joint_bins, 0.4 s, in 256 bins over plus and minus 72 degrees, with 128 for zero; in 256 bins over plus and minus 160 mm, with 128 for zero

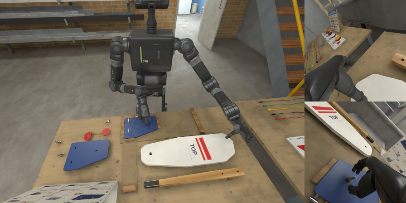R joints 0 14 -47 123 -12 -82 36, 308 -28 64, 0 0 -100, 98 22 0, 40, tips 15 19 124, 24 74 126, 7 74 125, -10 41 66, -21 40 59. L joints 20 39 -5 84 5 -86 77, 481 533 112, 14 -3 -99, -22 -97 0, 96, tips 15 12 123, 21 -106 124, 4 -106 125, -13 -107 122, -28 -104 102. Torso joints 364. Base. Camera 926 22 863, -71 -1 -70, -2 100 0

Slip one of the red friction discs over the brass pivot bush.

133 125 128 137 130 114 125 106 128 128 128 128 128 128 128 128 128 128 128 128 128 127 129 128 128 128 128 128 128 128 255 128 128 128 128 128 128 128 128 128 128 128 128 128 128 128 128 128 128 128
